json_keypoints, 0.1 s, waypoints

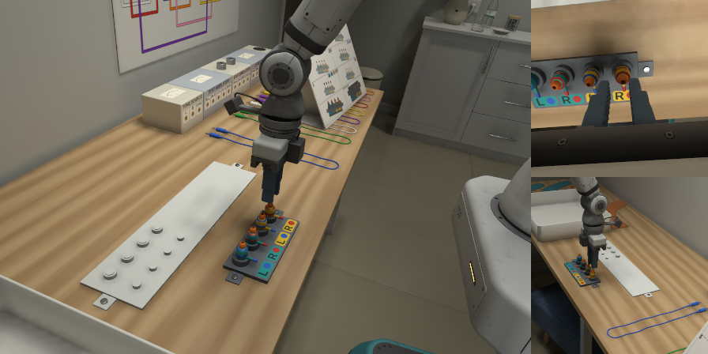R 500 22 73, 0 0 -100, -8 -100 0, 20. Base. Camera 375 597 464, 20 -83 -52, -95 -29 10
{"arm": {"points": [500.1, 21.8, 193.3, 501.4, 41.9, 73.3, 498.0, 1.8, 73.3]}, "base": [0.0, 0.0, 0.000]}

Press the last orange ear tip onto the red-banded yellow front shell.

{"arm": {"points": [504.6, 60.4, 248.0, 506.5, 80.0, 127.9, 502.9, 39.9, 128.1]}, "base": [0.6, 0.0, 0.000]}
